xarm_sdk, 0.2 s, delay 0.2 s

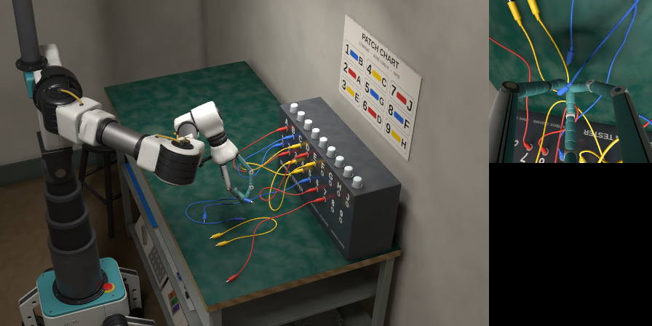R 524 -289 74, 28 -30 -91, 58 81 -8, 4, tips 0 -15 198, 2 3 196, -6 4 198. Base. Camera -80 -1931 1489, 28 76 -59, 94 -35 0
arm.set_servo_cartesian([523.9, -289.0, 73.6, -174.9, 23.6, 146.1])
arm.set_gripper_position(22)
arm.move_thumb(0.0, -15.0, 197.6)
arm.move_index(2.2, 3.1, 196.2)
arm.move_middle(-6.0, 3.7, 198.5)
base.move(0.0, 0.0, 0.0)

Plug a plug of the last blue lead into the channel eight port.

arm.set_servo_cartesian([502.1, -326.7, 187.5, -171.7, 22.9, 162.7])
arm.set_gripper_position(17)
arm.move_thumb(0.0, -4.6, 194.4)
arm.move_index(-7.3, -4.1, 191.8)
arm.move_middle(10.0, -5.5, 191.2)
